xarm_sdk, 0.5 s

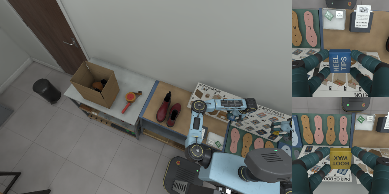R 422 -244 493, 0 0 -100, -1 100 0, 35, tips 18 -25 131, 19 26 131, -19 26 131, -19 -25 131. L 463 -2 402, 0 0 -100, 0 100 0, 35, tips 19 25 131, 19 -27 131, -19 -26 131, -19 25 131. Base. Camera -128 443 1482, 41 17 -89, 38 -93 0
right.set_servo_cartesian([422.0, -244.2, 493.1, 179.8, 0.2, -179.5])
right.set_gripper_position(268)
right.move_thumb(18.3, -25.1, 131.0)
right.move_index(18.6, 26.3, 130.8)
right.move_middle(-18.6, 25.9, 131.0)
right.move_ring(-18.6, -25.5, 131.1)
left.set_servo_cartesian([462.6, -1.8, 401.6, -179.8, 0.0, -179.8])
left.set_gripper_position(266)
left.move_thumb(18.5, 24.6, 130.7)
left.move_index(18.6, -26.6, 131.0)
left.move_middle(-18.6, -26.0, 131.0)
left.move_ring(-18.6, 25.3, 130.9)
base.move(0.0, 0.0, 0.0)

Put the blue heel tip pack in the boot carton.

right.set_servo_cartesian([422.1, -245.2, 493.0, 179.8, 0.2, -179.5])
right.set_gripper_position(156)
right.move_thumb(18.3, -18.1, 129.4)
right.move_index(18.6, 14.5, 128.1)
right.move_middle(-18.6, 14.0, 128.3)
right.move_ring(-18.6, -13.6, 128.5)
left.set_servo_cartesian([462.7, -2.4, 402.1, -179.8, -0.1, -179.7])
left.set_gripper_position(155)
left.move_thumb(18.5, 16.8, 128.6)
left.move_index(18.6, -13.6, 127.5)
left.move_middle(-18.6, -14.7, 127.4)
left.move_ring(-18.6, 13.7, 127.5)
base.move(-2.6, 25.3, 0.0)
